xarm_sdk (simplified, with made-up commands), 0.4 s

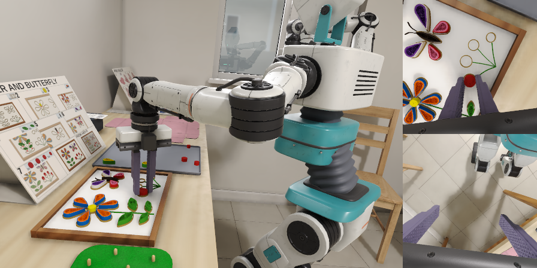R 312 -203 274, 0 0 -100, 0 100 0, 128. L 223 551 29, 0 0 -100, -20 -98 0, 24. Base. Camera -318 856 370, 71 -65 -28, -65 -75 9
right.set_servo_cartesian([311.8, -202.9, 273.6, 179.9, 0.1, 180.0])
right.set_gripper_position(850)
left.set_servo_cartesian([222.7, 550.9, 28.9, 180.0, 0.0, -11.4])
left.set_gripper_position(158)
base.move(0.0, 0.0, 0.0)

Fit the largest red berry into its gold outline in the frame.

right.set_servo_cartesian([311.9, -202.8, 273.4, 179.9, 0.0, 180.0])
left.set_servo_cartesian([222.7, 550.9, 26.9, 180.0, 0.0, -11.4])
left.set_gripper_position(211)
